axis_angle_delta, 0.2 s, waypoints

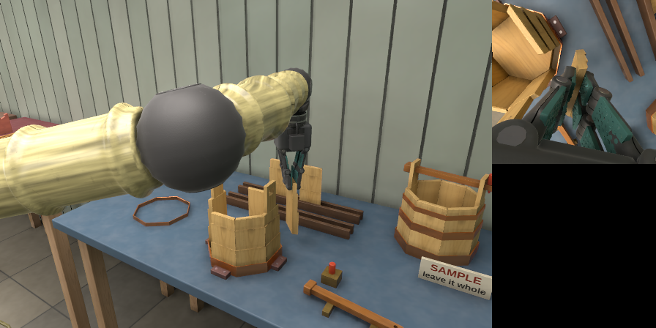R 841 -307 192, 0 0 -100, 88 -47 0, 8. Camera 274 -903 563, 54 75 -37, 80 -59 -3

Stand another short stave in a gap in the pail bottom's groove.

position: -2.8 0.6 -0.7; rotation: 0.03 0.22 0.97 2.4; gripper: 0.0
